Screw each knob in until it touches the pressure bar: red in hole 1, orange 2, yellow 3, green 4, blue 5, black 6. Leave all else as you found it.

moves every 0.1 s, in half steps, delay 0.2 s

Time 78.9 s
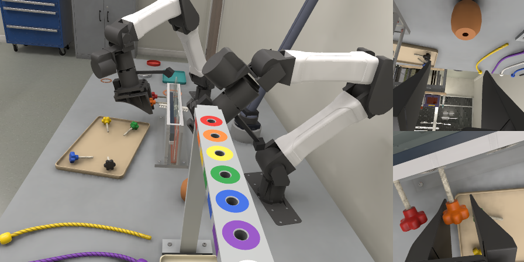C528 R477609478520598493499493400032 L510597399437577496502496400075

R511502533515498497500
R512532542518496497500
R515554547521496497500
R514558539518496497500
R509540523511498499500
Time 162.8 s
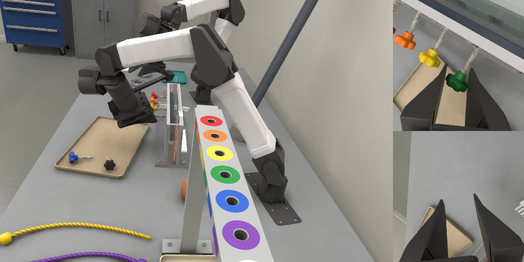C528 R453592527449585488569549553042 L480603460525581553543540419032

L475546557
L477556554
L484552544509502511500
L505530507499502504500
L523508473488504498500
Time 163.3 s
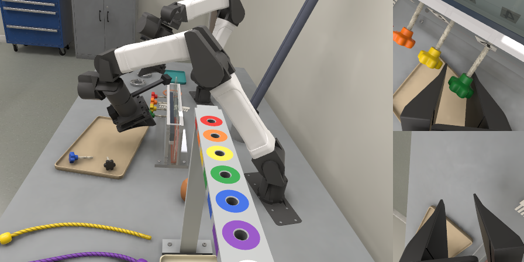C528 R453592527449585488569549553042 L478608463525579555544541420032

L527478452485502495500
L527448441485504495500
L525438443488502495500
L516444456494502495500
L495464493507498498500
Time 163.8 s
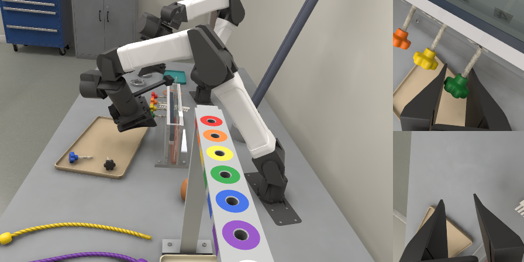C528 R453592527449585488569549553042 L479606460524581553543540419032

L476486532517498504500
L474520549517498504500
L476548559
L478556557512500508500
L484552544508502509500
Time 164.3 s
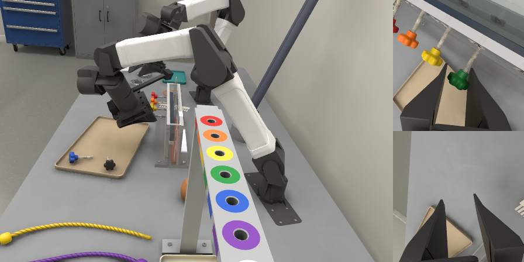C528 R453592527449585488569549553042 L479603461526579555545541421032

L503526508499502504500
L521506473490504499500
L524474450487502497500
L522446440487502497500
L520438443
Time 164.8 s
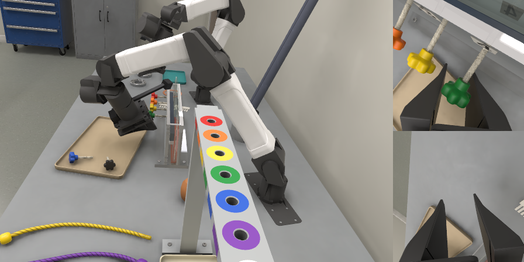C528 R453592527449585488569549553042 L479610462526581553544539419032

L513444454494500495500
L495462490507498501500
L476484525518498507500
L474514543518498507500
L476544556
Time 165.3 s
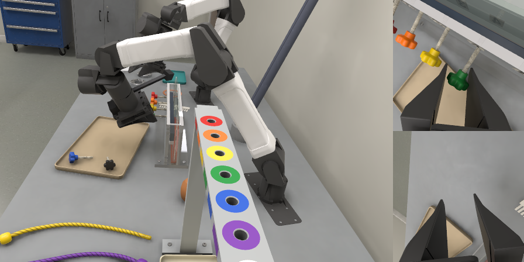C528 R453592527449585488569549553042 L479602460525580555543541420032

L479558553512498508500
L485554542508502509500
L505530504497502503500
L522506468488504498500
L526476448485504495500
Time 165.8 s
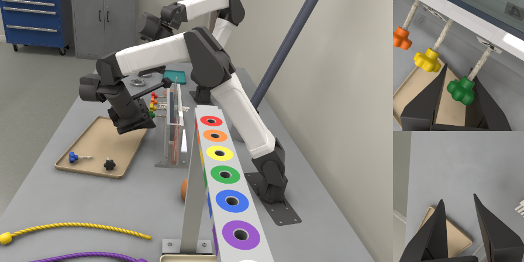C528 R453592527449585488569549553042 L479610464525580555543542420032

L525446440485504495500
L524438441490502494500
L520442446492500494500
L518460455
hold
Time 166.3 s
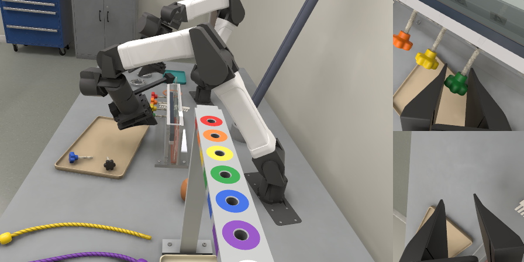C528 R453592527449585488569549553042 L480604460525581553542540419032

hold
hold
L493490499503500500500
L474496530515498505500
L470524551516498506500
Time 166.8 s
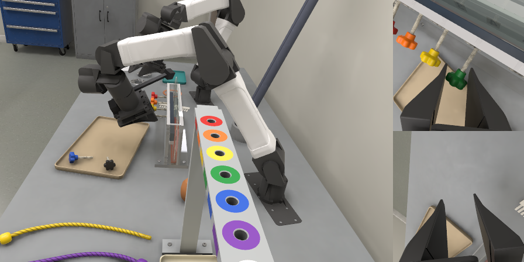C528 R453592527449585488569549553042 L480602459525580554543541420032

L472550560
L476560556511500512500
L486550541507502511500
R500500497 L506524508498504506500
L524500475490504499500
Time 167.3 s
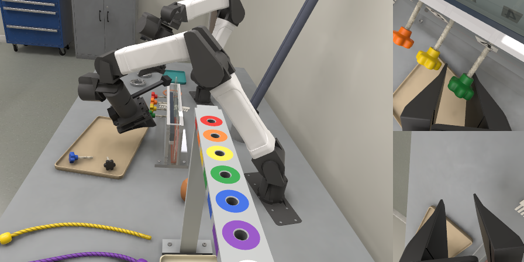C528 R453592527449585488569549553042 L479609464525579556544542421032

L527470452485502495500
L525438443487502497500
L524430444
L515440458495500496500
L497464492507498498500
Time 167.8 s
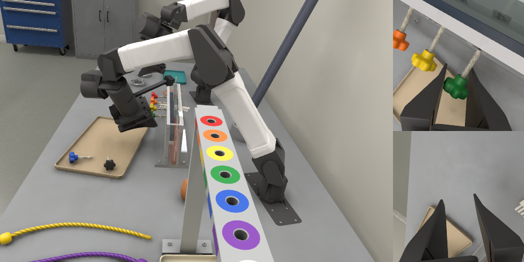C528 R453592527449585488569549553042 L480606460524582552543539419032

L477490530519498503500
L474520549519498506500
L476550556515498507500
L480558554511500509500
L485554542506504508500
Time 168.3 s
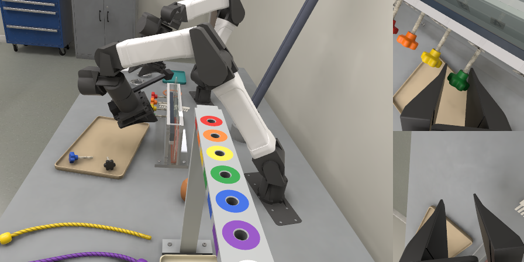C528 R453592527449585488569549553042 L480603461526579556545541421032

L502528507499504504500
L516504475492504501500
L522474453486502498500
L521442444487502497500
L517434446491502495500
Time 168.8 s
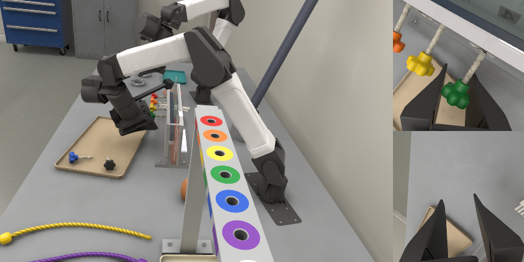C528 R453592527449585488569549553042 L480610462526581553544539419032

L511442457495500496500
L490462494509498502500
L472482526518496507500
L469516542518498507500
L472544555516498509500
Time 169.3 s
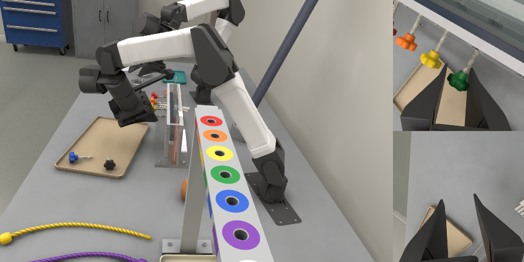C528 R453592527449585488569549553042 L480602460526580554543540419032

L474556552513498509500
L482552537507500511500
L500530506499502507500
L518506473490504502500
L523472451487504497500
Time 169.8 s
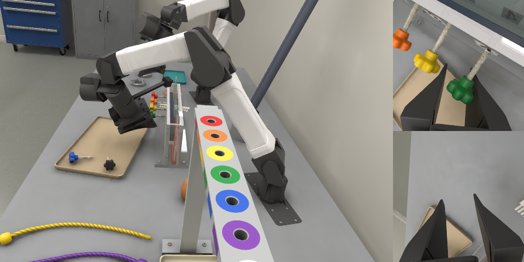C528 R453592527449585488569549553042 L479609464525580555544541420032

L521442442487504497500
L518434445
L513440454495498496500
L494462492507498501500
L478484523516496506500
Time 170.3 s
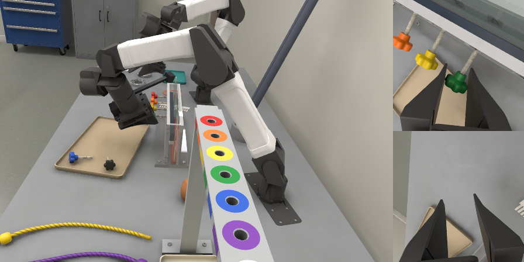C528 R453592527449585488569549553042 L480604460526581552543539418032

L475516545518498507500
L478542557
L479556553512498508500
L485554540506502508500
L502530507499504504500
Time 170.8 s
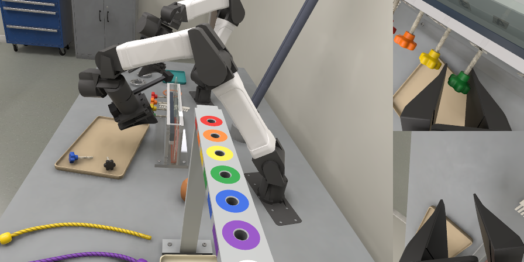C528 R453592527449585488569549553042 L480606463526579556545541421032

L519506472489504501500
L523474449486502498500
L521444442487502497500
L520436443490500494500
L512442452494498495500
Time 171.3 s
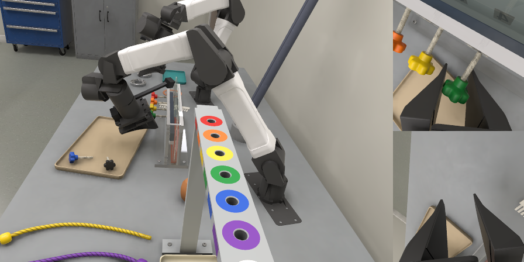C528 R453592527449585488569549553042 L480608461525581553543540419032

L492464488506498500500
L472488524516498506500
L471522543518498507500
L472550558
L476558550511500509500
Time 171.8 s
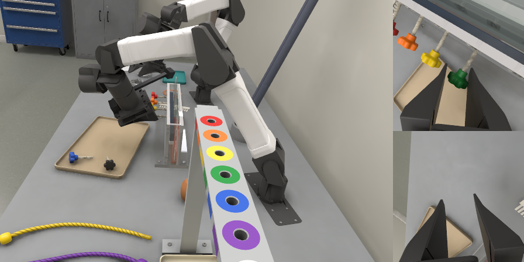C528 R453592527449585488569549553042 L480602460526579555544541420032

L483554538506502508500
L503530505499502504500
L522506474489504501500
L527472452486504498500
L527442441485504495500
